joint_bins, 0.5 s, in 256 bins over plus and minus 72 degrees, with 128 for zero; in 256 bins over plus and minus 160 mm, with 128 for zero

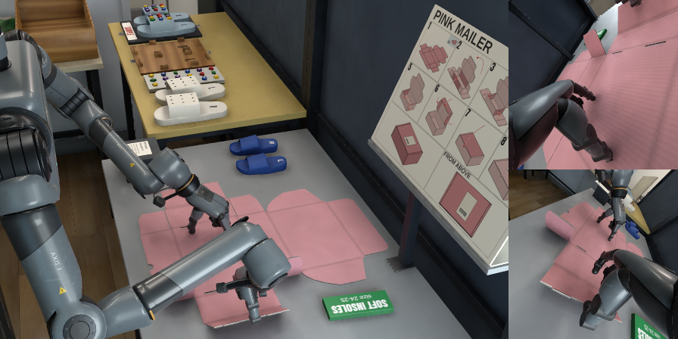R joints 4 31 -7 104 63 -89 -66, 464 -255 57, 1 -6 -100, 10 99 -6, 36, tips 17 10 111, 27 80 111, 6 44 75, -13 40 67. L joints 22 44 -68 109 3 -49 48, 472 57 17, 9 7 -99, -83 55 -4, 67, tips 17 12 121, 28 -98 126, 6 -44 75, -13 -40 67. Torso joints 742. Base. Camera 155 -1181 1053, 27 79 -55, 95 -32 1

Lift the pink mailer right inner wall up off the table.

127 127 142 113 146 126 108 75 128 129 127 128 128 128 128 128 128 128 128 128 128 128 128 128 128 127 128 137 128 128 128 128 128 128 128 128 128 128 128 128 128 128 128 128
